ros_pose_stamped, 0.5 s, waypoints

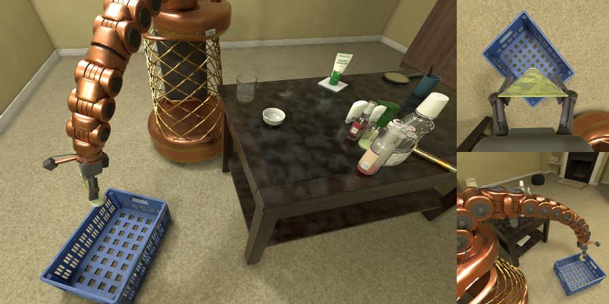R 692 -372 439, 15 -33 -93, -91 -41 0, 69. Camera 1175 -46 1034, -67 18 -72, 22 97 4
pose: {position: {x: 0.6918, y: -0.3719, z: 0.4392}, orientation: {x: 0.825, y: -0.535, z: 0.154, w: 0.098}}
gripper: {position: 0.0693}

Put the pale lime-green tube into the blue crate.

pose: {position: {x: 0.6923, y: -0.3714, z: 0.3078}, orientation: {x: 0.825, y: -0.535, z: 0.154, w: 0.098}}
gripper: {position: 0.0601}
